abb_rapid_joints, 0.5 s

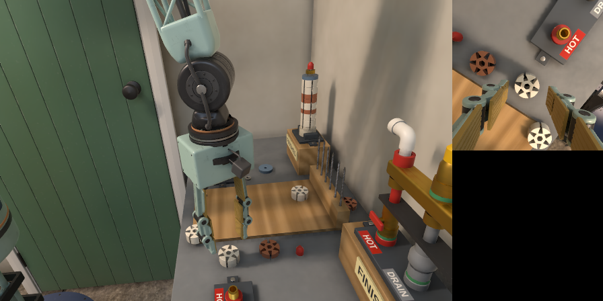R joints 9 53 114 1 13 54, 719 -103 81, 0 0 -100, -89 -45 0, 64. Torso joints 220. Base. Camera 737 -580 534, 0 89 -46, 100 -5 -9
MoveAbsJ [8.7,52.7,113.9,1.2,13.3,53.6], vmax, fine, tool0;
g_MoveTo 64.3;
Set_torso [220.3];
Set_base [0.0,0.0,0.0];

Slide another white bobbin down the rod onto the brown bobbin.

MoveAbsJ [8.5,54.7,113.4,0.0,11.7,55.0], vmax, fine, tool0;
